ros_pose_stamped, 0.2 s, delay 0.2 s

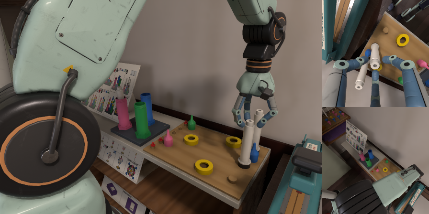R 478 -1 171, -1 0 -100, -25 97 0, 38, tips 0 -27 146, 23 14 146, -23 13 147. Base. Camera -22 -268 448, 52 75 -40, 81 -59 -5
pose: {position: {x: 0.4775, y: -0.0014, z: 0.1706}, orientation: {x: 0.128, y: -0.992, z: -0.001, w: 0.004}}
gripper: {position: 0.0381}
thumb: {thumb_x: 0.0000, thumb_y: -0.0271, thumb_z: 0.1461}
index: {index_x: 0.0234, index_y: 0.0141, index_z: 0.1464}
middle: {middle_x: -0.0231, middle_y: 0.0134, middle_z: 0.1465}
base: {forward: 0.0000, left: 0.0000, turn_left: 0.000}

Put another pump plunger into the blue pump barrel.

pose: {position: {x: 0.4778, y: -0.0015, z: 0.1563}, orientation: {x: 0.128, y: -0.992, z: -0.001, w: 0.002}}
gripper: {position: 0.0359}
thumb: {thumb_x: 0.0000, thumb_y: -0.0246, thumb_z: 0.1461}
index: {index_x: 0.0208, index_y: 0.0125, index_z: 0.1464}
middle: {middle_x: -0.0207, middle_y: 0.0119, middle_z: 0.1465}
base: {forward: -0.0002, left: -0.0001, turn_left: 0.000}
